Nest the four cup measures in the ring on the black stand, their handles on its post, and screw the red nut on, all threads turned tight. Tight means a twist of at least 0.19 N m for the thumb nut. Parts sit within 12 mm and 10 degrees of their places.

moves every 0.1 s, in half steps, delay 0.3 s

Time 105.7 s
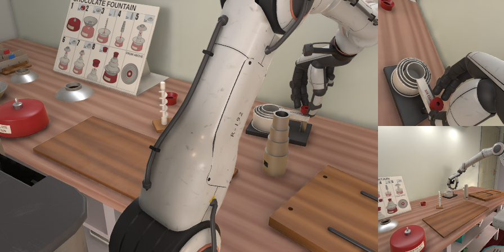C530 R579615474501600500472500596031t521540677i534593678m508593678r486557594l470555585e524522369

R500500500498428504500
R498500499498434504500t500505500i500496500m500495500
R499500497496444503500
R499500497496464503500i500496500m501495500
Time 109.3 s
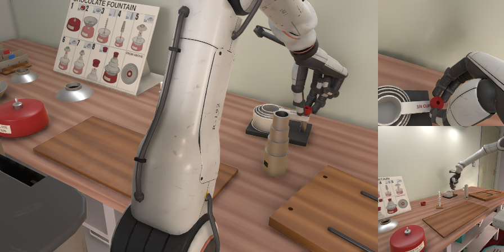C530 R579616474499600500586501551021t521544676i533588677m509587678r485560580l469560572e509516366

R501498498498582499500
R501498498498580499500
R501498498498578499500t501508498i500497499m500497499
R501498498498578499500t499500500i500501500m500501500
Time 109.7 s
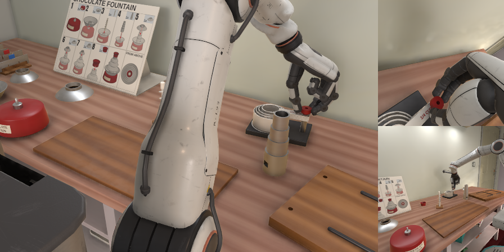C530 R579616474499600501600501495021t522544677i533588677m509586677r486561580l469560572e509520376

R501498498497570501500t500499500
R499498497497558501500t500499500i500502500m500502500
R499500497497538501500t501499500i500502500m500502500
R499500497499518502500t501498500i500503500m500503500
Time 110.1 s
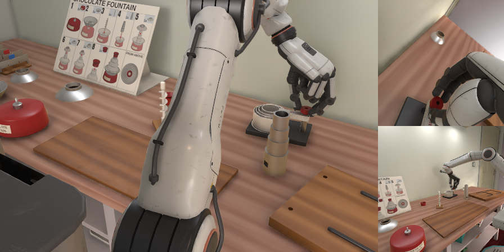C530 R579615474500600501580500441024t522543677i534588678m509587678r486561579l469560572e513532391

Ri500502500m500503500
R501498498500500500500t500498500m500504500r500498503l501498503
Ri500501500r500499505l500498505
Rr500496507l501497509
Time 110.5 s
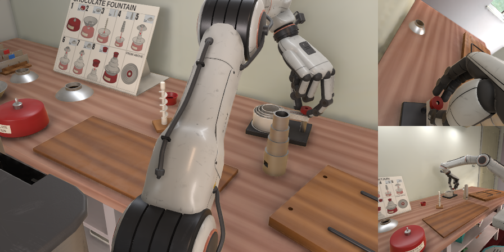C530 R579616474500600500564500423028t522541677i534591678m509590678r486561579l469560572e517542399

R499498497500490500500t499500500r500498508
R499498497500470500500r500500505l501500504
R499496497500450500500r500501505l501500502
R499494497500436500500r500500503l501500502
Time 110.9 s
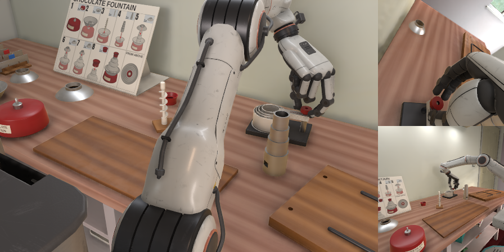C530 R579616474500600500565500424032t522540677i534592678m509593678r486558586l469556579e517542400

R499496497502428501500r500500503l501499503
R499496497502422501500r500499502
R499496497503422499500
R501494498503418499500
